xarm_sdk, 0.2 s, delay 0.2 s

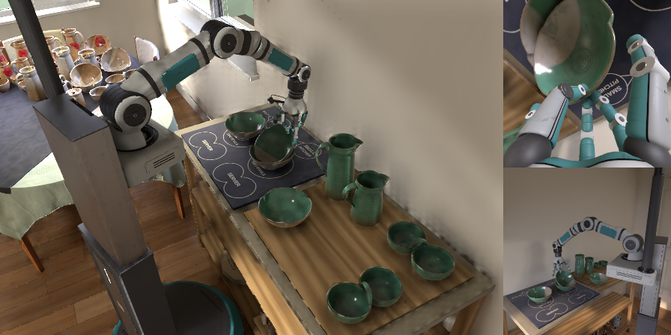R 707 -43 973, -14 4 -99, 93 -33 -14, 0, tips 0 -11 147, 90 -29 145, 7 3 145, -4 5 146, -89 -29 145. Base. Camera -354 -1027 1900, 51 60 -61, 73 -68 -6
arm.set_servo_cartesian([707.2, -42.6, 972.8, -171.9, 0.7, 70.5])
arm.set_gripper_position(2)
arm.move_thumb(0.0, -10.7, 147.4)
arm.move_index(89.7, -29.2, 144.6)
arm.move_middle(6.8, 3.2, 145.5)
arm.move_ring(-3.8, 5.2, 145.7)
arm.move_little(-89.4, -29.4, 144.8)
base.move(0.0, 0.0, 0.0)

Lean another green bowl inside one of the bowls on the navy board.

arm.set_servo_cartesian([706.8, -42.5, 970.7, -171.6, 0.7, 70.4])
arm.set_gripper_position(17)
arm.move_thumb(0.0, -11.7, 147.4)
arm.move_index(90.0, -28.8, 144.9)
arm.move_middle(8.2, 4.4, 145.6)
arm.move_ring(-3.8, 6.2, 145.7)
arm.move_little(-89.2, -29.4, 144.9)
base.move(-0.1, -0.1, 0.0)
